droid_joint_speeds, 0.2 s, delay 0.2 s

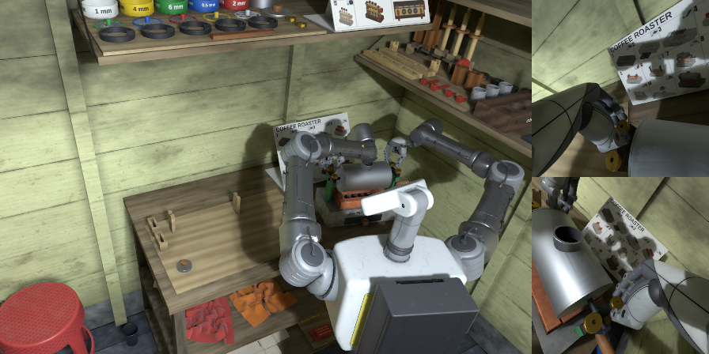R joints 87 67 -77 84 101 -54 0, 772 -314 229, -1 0 -100, 82 57 -1, 18, tips 16 33 134, 26 68 135, 7 66 135, -11 43 66. L joints 111 20 -99 75 85 -91 121, 739 -31 230, 0 1 -100, -68 -73 -1, 20, tips 16 -33 134, 25 -68 135, 7 -68 135, -11 -43 66. Torso joints 649. Base. Camera -679 480 1202, 81 -14 -58, -12 -99 7

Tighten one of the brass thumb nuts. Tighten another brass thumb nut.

[0.14, -0.18, -0.26, 0.25, -1.04, -0.88, 2.54, 0.98, 0.000, 0.015, -0.005, -0.004, -0.006, 0.000, -0.004, -0.008, -0.007, 0.000, 0.004, -0.009, -0.20, 0.52, 0.12, 0.47, -0.38, 1.09, -1.53, 0.97, 0.000, -0.011, -0.005, 0.003, 0.008, -0.006, 0.000, 0.005, 0.000, 0.000, -0.001, -0.009, -0.002, 0.000, 0.000, 0.00]
